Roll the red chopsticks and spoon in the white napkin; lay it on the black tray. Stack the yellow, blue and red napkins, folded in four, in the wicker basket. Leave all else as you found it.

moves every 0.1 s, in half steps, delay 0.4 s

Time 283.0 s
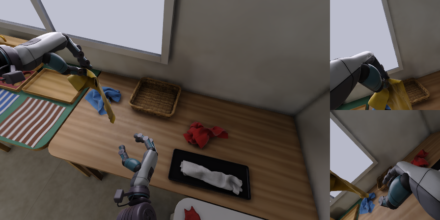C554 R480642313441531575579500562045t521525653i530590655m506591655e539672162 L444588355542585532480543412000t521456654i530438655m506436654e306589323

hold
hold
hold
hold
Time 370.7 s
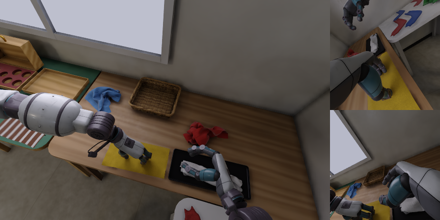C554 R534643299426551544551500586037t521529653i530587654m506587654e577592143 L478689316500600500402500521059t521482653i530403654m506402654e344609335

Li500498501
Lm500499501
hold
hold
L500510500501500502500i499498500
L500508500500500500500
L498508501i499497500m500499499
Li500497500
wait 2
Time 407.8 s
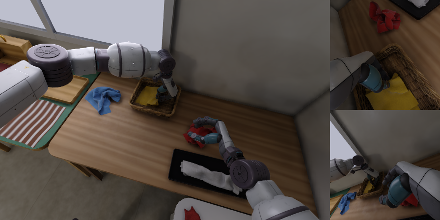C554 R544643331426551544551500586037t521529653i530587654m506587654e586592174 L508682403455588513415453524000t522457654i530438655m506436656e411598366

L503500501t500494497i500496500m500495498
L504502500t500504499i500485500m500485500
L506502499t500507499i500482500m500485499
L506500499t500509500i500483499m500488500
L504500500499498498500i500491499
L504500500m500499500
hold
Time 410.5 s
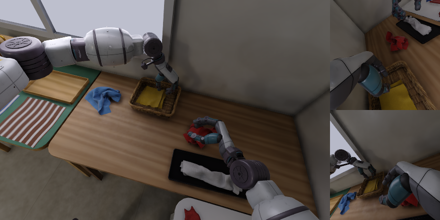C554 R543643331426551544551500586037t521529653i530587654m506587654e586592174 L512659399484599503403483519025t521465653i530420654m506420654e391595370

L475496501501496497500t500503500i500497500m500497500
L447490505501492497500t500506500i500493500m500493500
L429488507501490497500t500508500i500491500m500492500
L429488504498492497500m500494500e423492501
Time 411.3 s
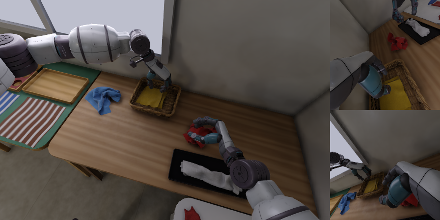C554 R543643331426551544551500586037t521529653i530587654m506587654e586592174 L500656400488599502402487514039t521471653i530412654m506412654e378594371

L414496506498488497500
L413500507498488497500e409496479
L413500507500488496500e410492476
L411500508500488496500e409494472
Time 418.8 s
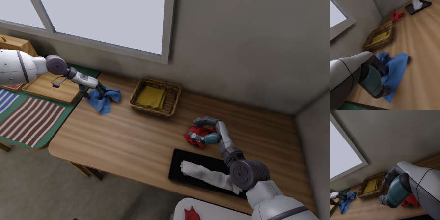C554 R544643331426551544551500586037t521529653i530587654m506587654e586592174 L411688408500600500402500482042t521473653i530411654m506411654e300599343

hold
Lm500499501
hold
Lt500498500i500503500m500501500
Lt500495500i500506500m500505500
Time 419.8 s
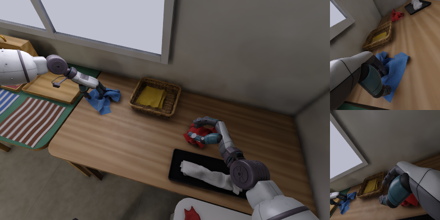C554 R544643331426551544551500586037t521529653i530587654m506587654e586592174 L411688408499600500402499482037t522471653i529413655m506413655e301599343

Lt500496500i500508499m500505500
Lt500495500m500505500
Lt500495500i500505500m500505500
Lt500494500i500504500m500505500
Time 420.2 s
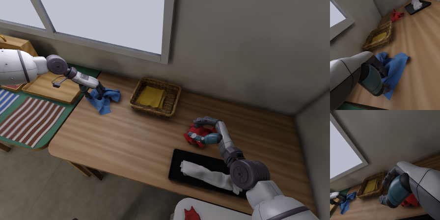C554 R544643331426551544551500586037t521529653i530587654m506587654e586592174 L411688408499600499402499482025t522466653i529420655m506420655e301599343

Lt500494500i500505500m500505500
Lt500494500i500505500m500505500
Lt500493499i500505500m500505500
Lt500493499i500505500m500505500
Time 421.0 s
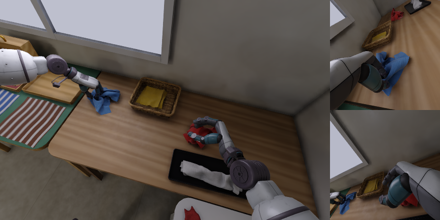C554 R544643331426551544551500586037t521529653i530587654m506587654e586592174 L411688408498600499402498482003t522455654i529433655m506432655e301599343

Lt501487496i500510497m500504498
Lt501481494i499513496m501505497
Lt501481494i499513495
L500506500
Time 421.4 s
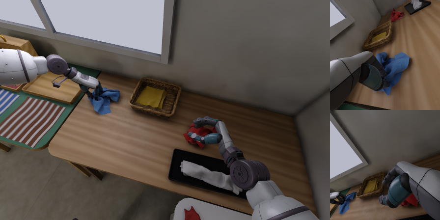C554 R544643331426551544551500586037t521529653i530587654m506587654e586592174 L411688408498600500402498482000t522455655i530435655m505436656e301599343

hold
hold
hold
hold
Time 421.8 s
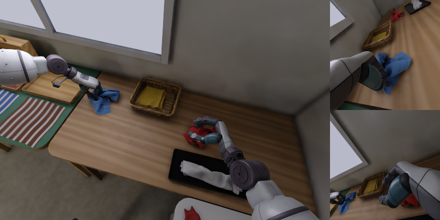C554 R544643331426551544551500586037t521529653i530587654m506587654e586592174 L411688408498600500402498482000t521454654i530437655m506438654e301599343

hold
hold
hold
hold
hold
L498504501
hold
L498506501
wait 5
L500492500
L500482500
L500472500
L500466500t502480494
L502462499
L503462498
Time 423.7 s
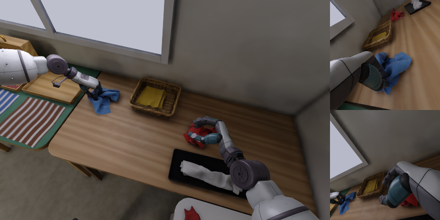C554 R544643331426551544551500586037t521529653i530587654m506587654e586592174 L411688408498600499402498482000t521454654i530437655m506438654e301598343

L503464498i499512496
L503464501m500504498
L501466502
L500472500
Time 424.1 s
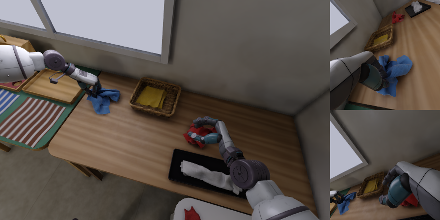C554 R544643331426551544551500586037t521529653i530587654m506587654e586592174 L411681408499600500402498482000t521454655i530437655m506438654e300597342

L502484499
hold
L500500500
hold
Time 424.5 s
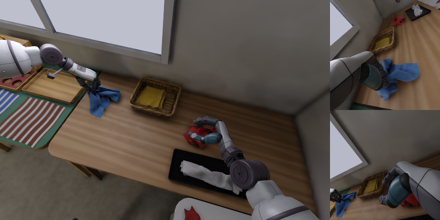C554 R544643331426551544551500586037t521529653i530587654m506587654e586592174 L412673408499600500402498482000t521453654i529436655m506438654e299595342

hold
hold
hold
hold
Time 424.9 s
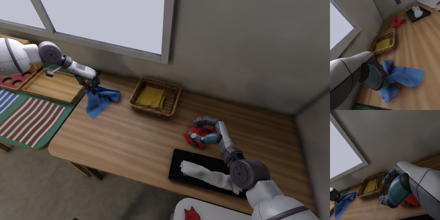C554 R544643331426551544551500586037t521529653i530587654m506587654e586592174 L412671408499600499402498482000t521453654i529436655m506438654e298594342

hold
hold
hold
hold
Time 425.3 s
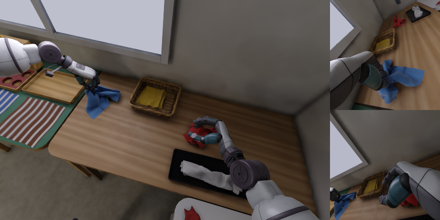C554 R544643331426551544551500586037t521529653i530587654m506587654e586592174 L412671408499600499402498482000t521453654i529436655m506438654e298594342

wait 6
R492498503 L502478499499498498500
R484494505501498502500 L503458498
R480492505502498503500 L505444497501498497500e493478497
R480494505 L507444496500496496500
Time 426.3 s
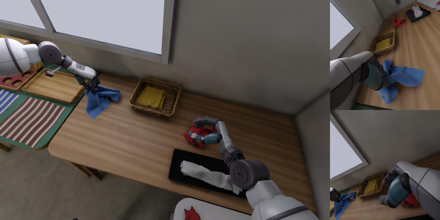C554 R544643331426551544551500586037t521529653i530587654m506587654e586592174 L412671408499600499402498482000t521453654i529436655m506438654e298594342

R478494507501498502500 L507442496500496496500
R478494509502498503500 L507442493498496497500
R478494509 L510440494498496497500
R475492509502498503500 L512440493500496496500
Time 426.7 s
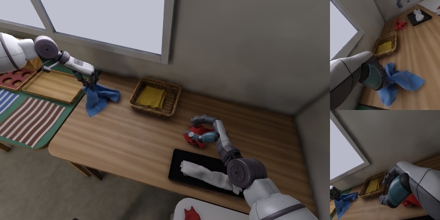C554 R540642332425550544550500586037t521529653i530587654m506587654e586593175 L413663407500600499402500481000t521453654i529436655m506438654e297592341

R473492510 L514436492500496496500
R471494511502498503500 L513434490498496497500
R472494512502498503500 L515432491497496495500
R472496512500498504500 L516432488499496494500
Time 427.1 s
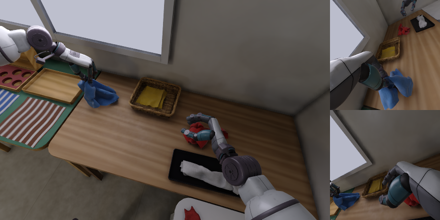C554 R536640334424548543550500587037t521529653i530587654m506587654e587593178 L415650406503600498403503478000t521453654i529436655m506438654e296589340

R470494512 L519430488500496496500e497480499
R468494513502498503500 L519432486500496496500
R466494514502498503500 L521430485499494494500
R467496516502498503500 L523432484497494492500
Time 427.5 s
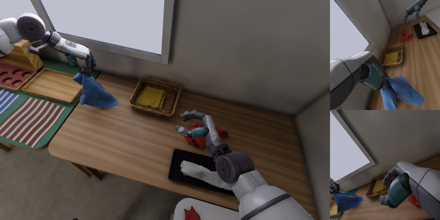C554 R530639336422546543548500588037t521529653i530587654m506587654e587594181 L418636404507600498403506475000t521453654i529436655m506438654e295587339

R467496516502498503500 L524434482497494492500
R469498515502498503500 L526436481499494494500
R469496515 L528438480497494495500
R469496515502498503500 L530438479499494494500
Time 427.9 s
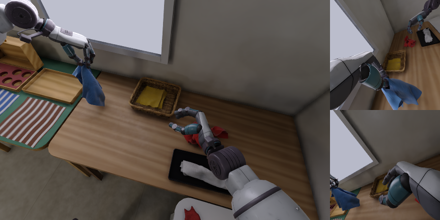C554 R523637339420543542547500588037t521529653i530587654m506587654e588595185 L423621401511599497405510471000t521453654i529436655m506438654e295584340

R470498516 L528444480499496494500e507484507
R470498516502498503500e499518524 L527448479499496494500
R472496515 L528448478499496494500
R473494514 L530450479499494494500
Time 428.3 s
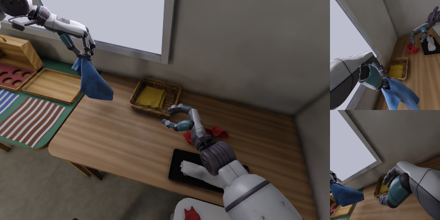C554 R516637342419542541546500589037t521529653i530587654m506587654e588600190 L428608397516599496407514467000t521453654i529436655m506438654e297582341

R473502514501498502500 L528456480499494494500
R476498515502498503500 L528456480500496496500
R476498515 L527458479500496496500
R477498512501500502500 L526462481500496496500
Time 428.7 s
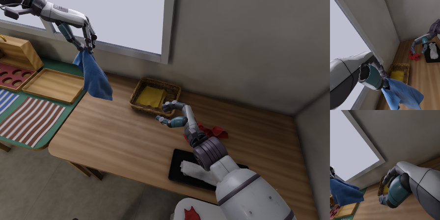C554 R510636345418540541544500590037t521529653i530587654m506587654e587604195 L435596392520598496408517464000t521453654i529436655m506438654e299578343

R484500508501500502500 L516476488
L507492496499500498500
L500500500
hold
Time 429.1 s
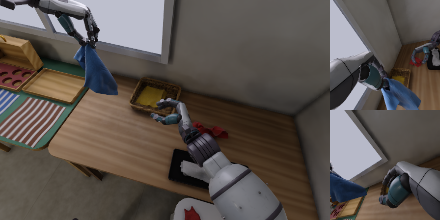C554 R504636348417538540543500590037t521529653i530587654m506587654e586609199 L441587388524597496410520460000t521453654i529436655m506438654e302576345

hold
hold
B497499500
B488497500
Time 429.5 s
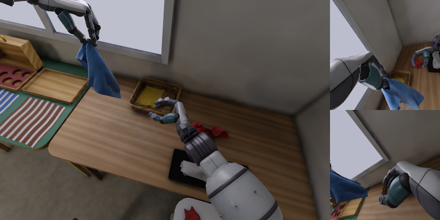C554 R503636349416537540543500590037t521529653i530587654m506587654e586611201 L442585387525597496411521460000t521453654i529436655m506438654e303575346

B473494500
B458491501
B448489501
R498492489 B446488501
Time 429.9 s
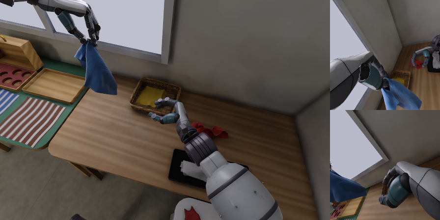C554 R503636349416537540543500590037t521529653i530587654m506587654e586611200 L442586387525597496411521460000t521453654i529436655m506438654e303575346

B451489500
B463491501
B479495500
hold
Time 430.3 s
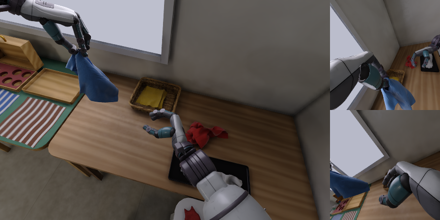C554 R497635331416537540543500590037t521529653i530587654m506587654e581611186 L436585368525597496411521460000t521453654i529436655m506439654e299575331

hold
hold
hold
hold
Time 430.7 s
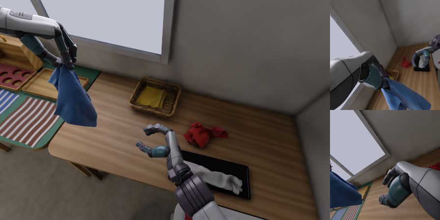C554 R493635316416537540543500590037t521529653i530587654m506587654e577612169 L432584354525597497411521460000t521453654i529436655m506439654e294575314

hold
hold
hold
hold
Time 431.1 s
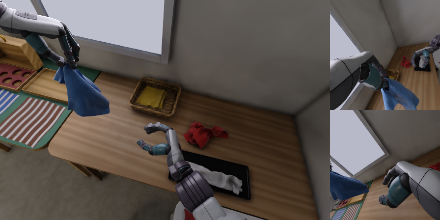C554 R494636318416537540543500590037t521529653i530587654m506587654e577611170 L433586356525597496411521460000t521453654i529436655m506439654e294576315

hold
hold
hold
hold
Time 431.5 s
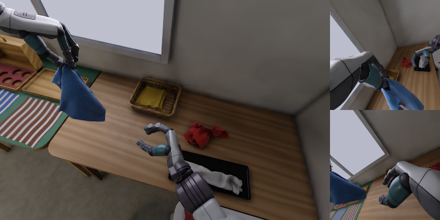C554 R494636318416537540543500590037t521529653i530587654m506587654e577611170 L433585356525597496411521460000t521453654i529436655m506439654e294575315

hold
hold
hold
hold
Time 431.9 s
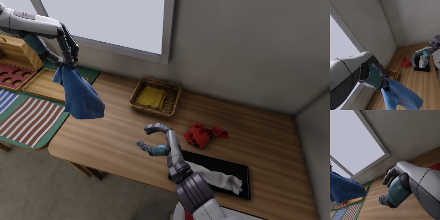C554 R494636318416537540543500590037t521529653i530587654m506587654e577611170 L433585355525597496411521460000t521453654i529436655m506439654e294575315

hold
hold
hold
hold
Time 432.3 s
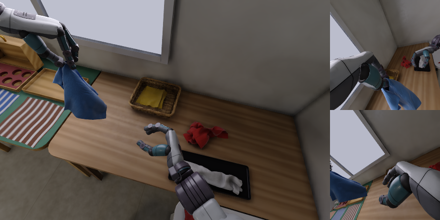C554 R494636318416537540543500590037t521529653i530587654m506587654e577611170 L433585356525597496411521460000t521453654i529436655m506439654e294575315

hold
hold
hold
hold
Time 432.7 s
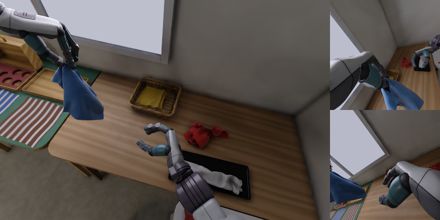C554 R494636318416537540543500590037t521529653i530587654m506587654e577611170 L433585356525597496411521460000t521453654i529436655m506439654e294575315

hold
hold
hold
hold
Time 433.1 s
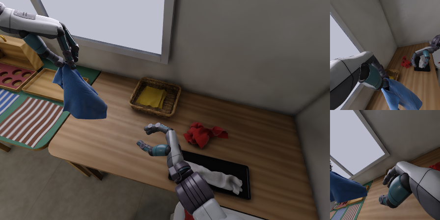C554 R494636318416537540543500590037t521529653i530587654m506587654e577611170 L433585356525597496411521460000t521453654i529436655m506439654e294575315

hold
hold
hold
hold
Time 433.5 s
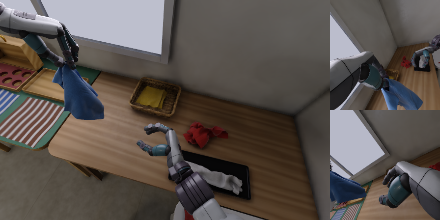C554 R494636318416537540543500590037t521529653i530587654m506587654e577611170 L433585356525597496411521460000t521453654i529436655m506439654e294575315

hold
hold
hold
hold
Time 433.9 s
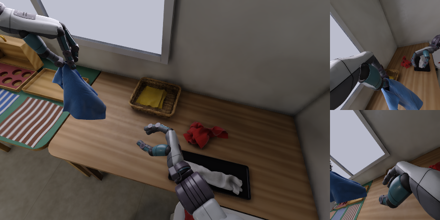C554 R494636318416537540543500590037t521529653i530587654m506587654e577611170 L433585356525597496411521460000t521453654i529436655m506439654e294575315

hold
hold
hold
hold
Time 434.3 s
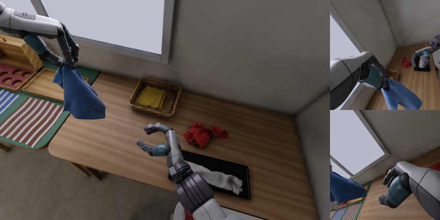C554 R494636318416537540543500590037t521529653i530587654m506587654e577611170 L433585356525597496411521460000t521453654i529436655m506439654e294575315

hold
hold
hold
hold
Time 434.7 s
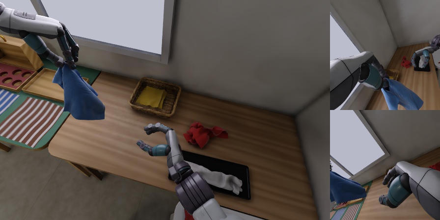C554 R494636318416537540543500590037t521529653i530587654m506587654e577611170 L433585356525597496411521460000t521453654i529436655m506439654e294575315

hold
hold
hold
hold
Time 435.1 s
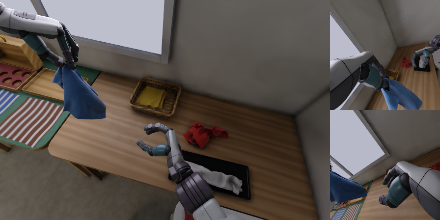C554 R494636318416537540543500590037t521529653i530587654m506587654e577611170 L433585356525597496411521460000t521453654i529436655m506439654e294575315

hold
hold
hold
R502500503501502502500 L506498499500494500500
R503502508502502503500 L513494494500486500500
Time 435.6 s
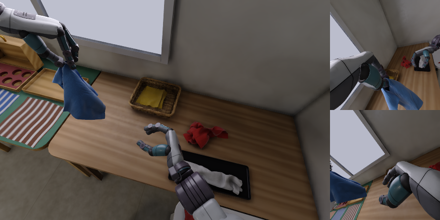C554 R494636318416537540543500590037t521529653i530587654m506587654e577611170 L433585356525597496411521460000t521453654i529436655m506439654e294575315

R503502508502502503500 L516494492500484500500
R503502508502504503500 L516494492500484500500
R504502510502504503500 L516494492500482500500
R502502511503504505500 L516492492502482499500
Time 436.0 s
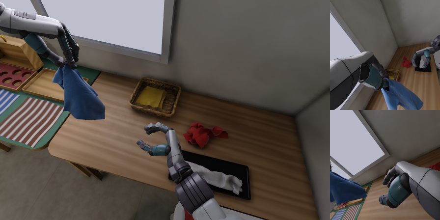C554 R494636318416536541544500590037t521529653i530587654m506587654e577612170 L433585356525597497412521457000t521453654i529436655m506439654e294575315

R502500511503504505500 L517492494502482499500
R502502511503504505500 L519492493500482500500
R505502511502504503500 L521492492501480502500
R505504511502504503500 L521492492501478502500
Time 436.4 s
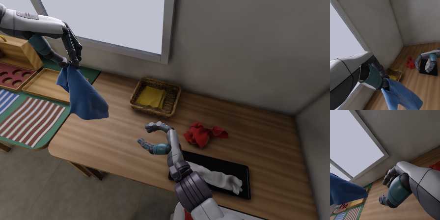C554 R495636320416534543546500589037t521529653i530587654m506587654e575616170 L437584354525597499418521446000t521453654i529436655m506439654e296574316

R503502512503504505500 L521492492500478500500
R502502511503506505500 L523492491502478499500
R503502512503506505500 L523492491502478499500e528482515
R503502512503504505500 L524490490500478500500e532478518
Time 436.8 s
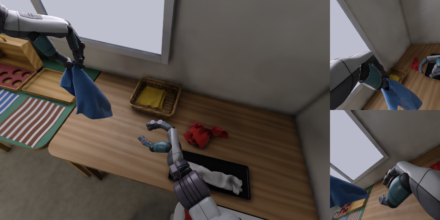C554 R495636323417530546548500588037t521529653i530587654m506587654e574620171 L441582353525597503427521435000t521453654i529436655m506439654e300572319

R504502514504504507500 L523490491500476500500e538480519
R504502514504506507500 L523490491501476502500e541482521
R503504512503506505500 L523494491501476502500e543480520
R503500512503504505500 L524490490500476500500
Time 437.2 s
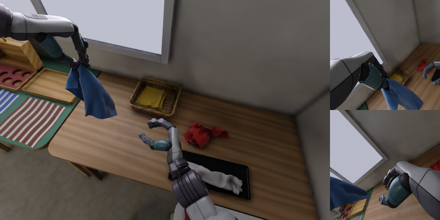C554 R496636325417526549551500586037t521529653i530587654m506587654e572627171 L446581351524597507438521425000t521453654i529436655m506439654e305570322

R503504512503504505500 L524492490500478500500
R503500512503506505500 L523490491501478502500
R503502512503506505500 L521492492501478502500
R503502512503504505500 L523492491501478502500
